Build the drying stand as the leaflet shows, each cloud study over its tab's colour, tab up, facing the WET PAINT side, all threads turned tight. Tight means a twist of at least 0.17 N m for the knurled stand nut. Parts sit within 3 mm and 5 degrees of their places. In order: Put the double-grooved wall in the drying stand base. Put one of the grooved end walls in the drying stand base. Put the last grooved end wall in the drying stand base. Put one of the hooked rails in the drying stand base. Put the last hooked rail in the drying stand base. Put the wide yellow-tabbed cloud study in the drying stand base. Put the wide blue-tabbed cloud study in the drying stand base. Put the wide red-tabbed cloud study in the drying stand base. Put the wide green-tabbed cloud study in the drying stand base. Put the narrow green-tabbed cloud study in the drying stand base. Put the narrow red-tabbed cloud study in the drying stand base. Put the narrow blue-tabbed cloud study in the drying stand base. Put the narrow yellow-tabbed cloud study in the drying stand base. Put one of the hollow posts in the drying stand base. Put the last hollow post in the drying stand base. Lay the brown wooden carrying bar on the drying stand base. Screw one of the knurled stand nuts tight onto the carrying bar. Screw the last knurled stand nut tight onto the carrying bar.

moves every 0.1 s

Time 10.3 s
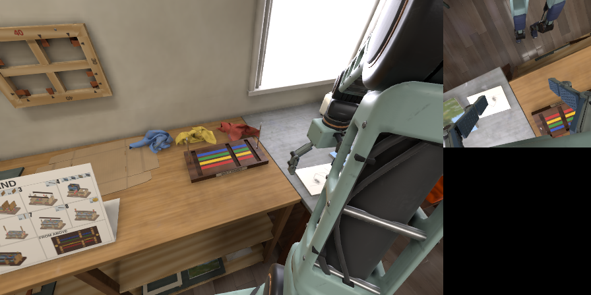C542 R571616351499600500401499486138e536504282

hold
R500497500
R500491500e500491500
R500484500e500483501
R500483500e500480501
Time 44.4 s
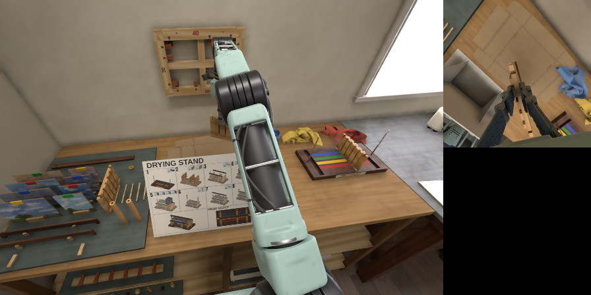C542 R502613422500600500541500591015e508544334

R554490500500527499500
R553491498500526500500
R554491497501526499500
R555491495500526499500
R553491493500525499500
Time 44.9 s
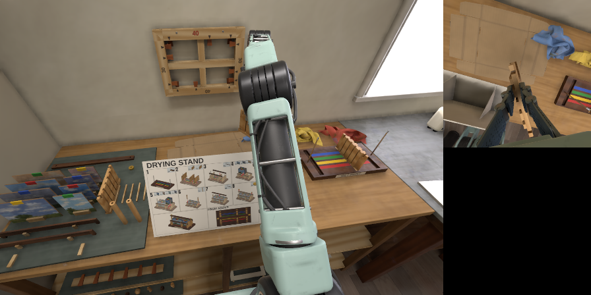C542 R531608420500600500580500560015e519539333

R552491491500524499500
R546492491500521500500
R539494491500518500500
R522497495500510499500
R507498498500503499500
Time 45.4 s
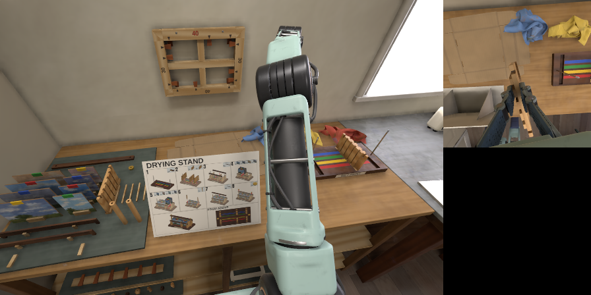C542 R550605416500600500594500534015e526537332

hold
hold
hold
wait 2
B500498500
B500495500
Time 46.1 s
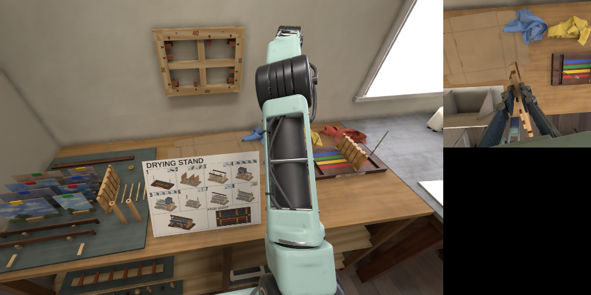C542 R550605416501600500594499534015e526537332

B500492500
B500490500
B500487500
B500484500
B500482500
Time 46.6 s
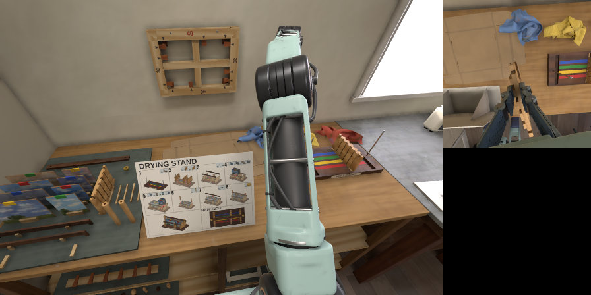C542 R550605416501600500594499534015e526537331

B500480500
B500477500
R500500500 B500475501
B500473501
B500471500
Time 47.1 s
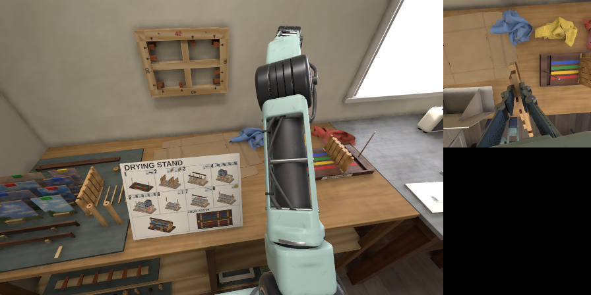C542 R550605416501600500594499534015e525537331

B500470500
B500468500
B500466500
B500464500
B500464500
